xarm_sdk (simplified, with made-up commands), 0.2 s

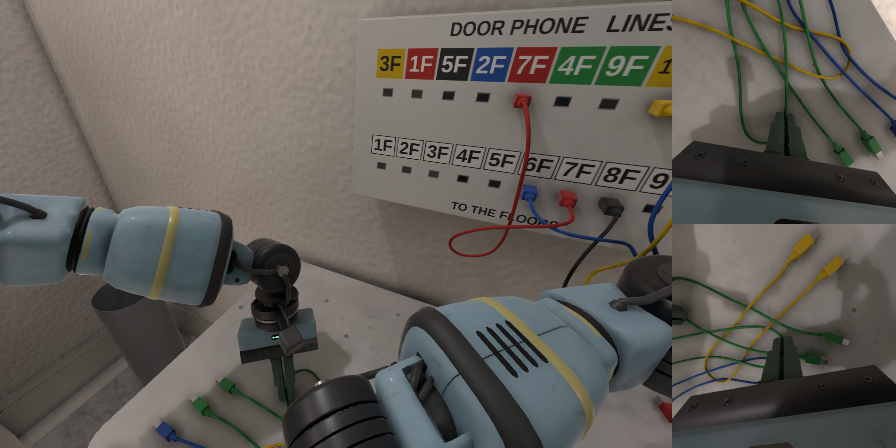R 352 -16 783, 16 -8 -98, -42 -91 0, 3. L 484 91 755, -35 -9 -93, -24 97 -1, 3. Base. Head 2 31. Camera 241 3 1208, 86 3 -51, 3 -100 0
right.set_servo_cartesian([352.2, -15.7, 782.7, 179.9, -10.2, -25.0])
right.set_gripper_position(22)
left.set_servo_cartesian([483.5, 90.6, 754.8, -179.5, -21.3, -166.3])
left.set_gripper_position(21)
base.move(0.0, 0.0, 0.0)
head.move(2.0, 30.9)

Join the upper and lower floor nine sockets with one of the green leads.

right.set_servo_cartesian([341.4, -20.1, 796.7, 179.7, -10.1, -25.0])
right.set_gripper_position(0)
left.set_servo_cartesian([487.5, 91.8, 756.8, -179.3, -21.4, -166.3])
left.set_gripper_position(2)
base.move(-0.1, 0.0, 0.0)
